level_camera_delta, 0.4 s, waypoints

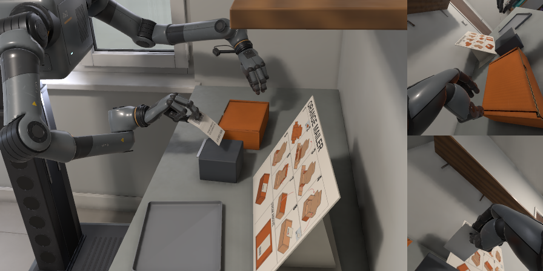R -54 601 1142, 89 41 -21, 39 -91 -10, 0, tips 17 40 122, 24 53 124, 6 52 124, -13 41 57. L 150 656 1432, 27 94 -19, -27 26 93, 30, tips 16 -23 123, 26 -70 125, 6 -70 125, -13 -40 66. Base. Camera 778, -3 50 86, 100 5 0

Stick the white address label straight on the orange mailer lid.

R495484502500500500501t501511496i499492497m500493497r500500500 L500499501500500500500t500500500i500500500m500500500r500500500 B500500500
